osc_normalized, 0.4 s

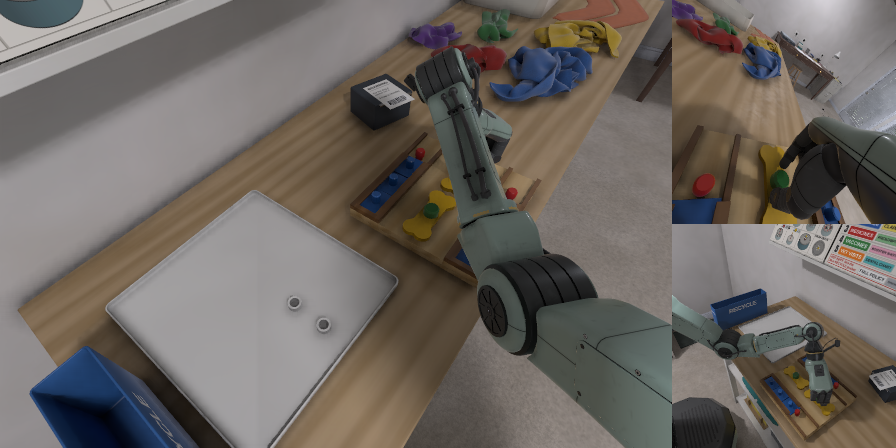R 595 -485 59, -1 0 -100, -36 -93 1, 19, tips 17 30 149, 21 82 150, 8 54 84, -13 50 75. Base. Camera 362 101 573, 47 -42 -78, -69 -72 -3

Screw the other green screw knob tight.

[0.000, 0.000, 0.000, 0.000, 0.000, 0.000, 0.95, -0.083, 0.075, 0.001, 0.091, -0.072, 0.001, 0.000, 0.000, 0.000, 0.000, 0.000, 0.000, 0.000, 0.000, 0.000]
